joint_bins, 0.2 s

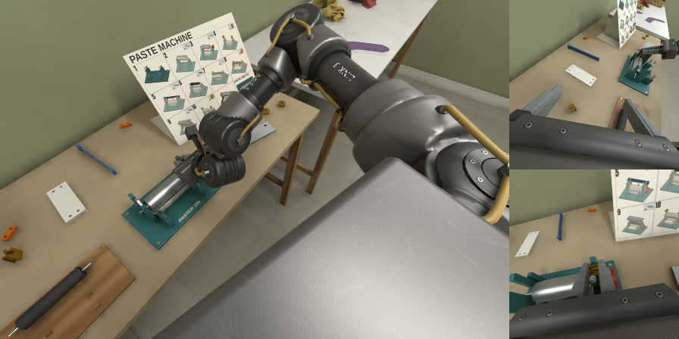R joints 90 24 -120 126 -41 -73 -28, 542 -107 893, 81 23 -54, 28 -96 1, 17. L joints 42 73 -36 111 -50 13 -110, 529 349 990, 47 -67 -57, -82 -57 0, 110. Torso joints 709. Base. Camera 109 -43 1394, 47 -35 -81, -59 -80 0

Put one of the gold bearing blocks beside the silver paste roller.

127 130 125 127 143 127 114 1 129 128 128 128 128 129 128 255 127 128 128 128
